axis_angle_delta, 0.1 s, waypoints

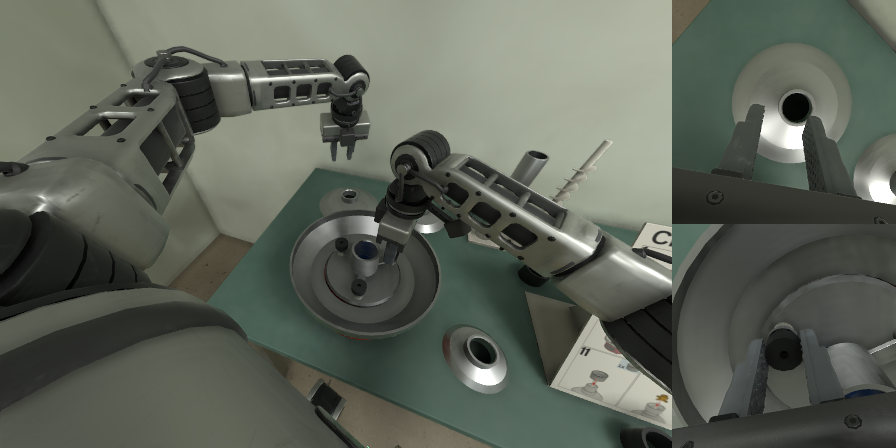R 401 114 133, 0 0 -100, -100 -8 0, 26. L 584 363 191, 25 24 -94, 70 -71 1, 32. Base. Head 35 45. Camera 106 47 494, 58 41 -71, 57 -82 0

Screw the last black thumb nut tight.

right position: 0.1 0.0 0.1; rotation: 0.06 -0.12 0.99 0.2; gripper: 3.6
left position: 0.0 0.0 0.0
base: 0.0 0.0 0.0
